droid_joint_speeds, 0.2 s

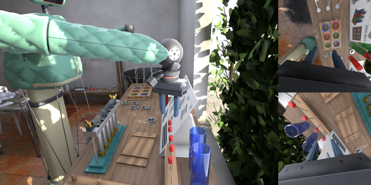R joints 96 51 -107 83 -85 78 -39, 883 -417 244, 0 0 -100, -94 33 0, 41. L joints 114 91 -107 139 -85 95 -57, 464 437 369, 0 0 -100, 96 -27 0, 50. Torso joints 842. Camera 946 -962 510, -28 90 -32, 96 27 -7

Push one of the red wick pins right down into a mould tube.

[0.00, 0.00, 0.00, -0.01, 0.00, 0.00, -0.01, 0.63, 0.00, -0.01, 0.00, 0.00, 0.00, -0.01, 0.01, 0.54, 0.000]
